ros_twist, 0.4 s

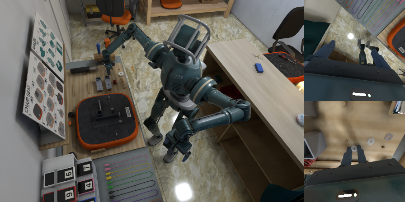R 222 -622 27, 0 0 -100, -17 -99 0, 18. L 449 367 385, 0 0 -100, 0 -100 0, 110. Base. Camera 850 553 1277, -45 -43 -78, -75 66 7

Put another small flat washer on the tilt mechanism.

right_twist: {linear: {x: 0.002, y: 0.002, z: 0.064}, angular: {x: -0.01, y: -0.01, z: 0.00}}
right_gripper: {position: 0.014}
left_twist: {linear: {x: 0.000, y: 0.000, z: 0.000}, angular: {x: 0.00, y: 0.00, z: 0.00}}
left_gripper: {position: 0.110}
cmd_vel: {linear: {x: 0.000, y: 0.000}, angular: {z: 0.000}}
